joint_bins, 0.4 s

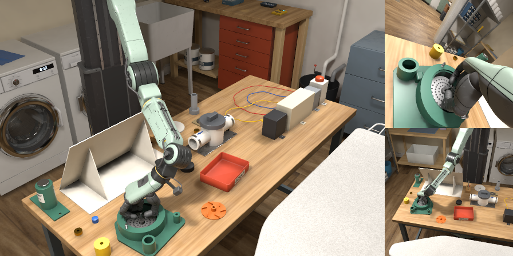R joints 7 37 36 -38 -86 111, 628 -199 881, -4 -3 -100, -36 -93 4, 10, tips 22 35 128, 23 77 131, 8 52 85, -13 49 75. Torso joints 832. Base. Camera 1536 -528 1819, -73 43 -53, 51 86 -1

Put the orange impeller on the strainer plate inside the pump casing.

125 116 177 127 101 103 32 129 125 128 128 131 128 128 128 131 128 127 130 128 128 128 128
